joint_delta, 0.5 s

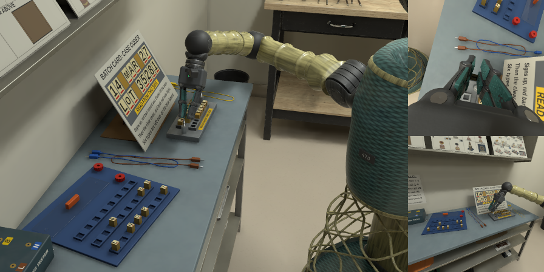R joints 152 96 48 126 101 77 -8, 567 -441 124, 40 35 -84, 66 -75 0, 15. Torso joints 450. Base. Camera 1295 830 939, -45 -72 -52, -85 53 1

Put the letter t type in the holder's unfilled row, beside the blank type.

R485638586507497632400493 B500500500
